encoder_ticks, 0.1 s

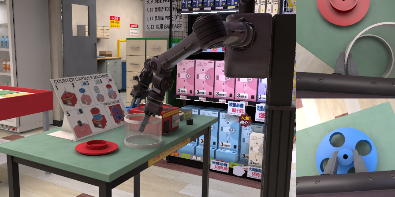R joints 83 35 -110 61 -49 -20 -34, 687 -328 51, 45 -24 -86, -48 -87 0, 31. L joints 99 76 -124 121 -53 -31 -37, 441 334 86, 38 11 -92, 27 -96 0, 4. Torso joints 720. Base. Camera 66 1577 420, 27 -95 -16, -96 -27 1
2987,2442,796,2746,1494,1821,1661,31,3171,2913,642,3428,1447,1700,1629,4,720,0,0,2048

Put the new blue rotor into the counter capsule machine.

3050,2475,780,2832,1458,1826,1673,21,3171,2914,643,3428,1446,1702,1629,0,719,0,0,2048
